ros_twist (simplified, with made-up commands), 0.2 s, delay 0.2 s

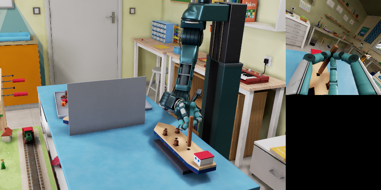R 301 595 162, 28 96 1, 96 -28 -2, 5, tips 0 -17 153, 7 4 149, -7 4 149. Base. Camera 690 1544 624, -21 -92 -34, -98 21 3

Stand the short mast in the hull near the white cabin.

twist: {linear: {x: 0.001, y: -0.001, z: 0.001}, angular: {x: 0.02, y: -0.01, z: 0.01}}
gripper: {position: 0.000}
thumb: {thumb_x: 0.000, thumb_y: 0.000, thumb_z: 0.000}
index: {index_x: 0.000, index_y: 0.000, index_z: 0.000}
middle: {middle_x: 0.000, middle_y: 0.000, middle_z: 0.000}
cmd_vel: {linear: {x: 0.000, y: 0.000}, angular: {z: 0.00}}
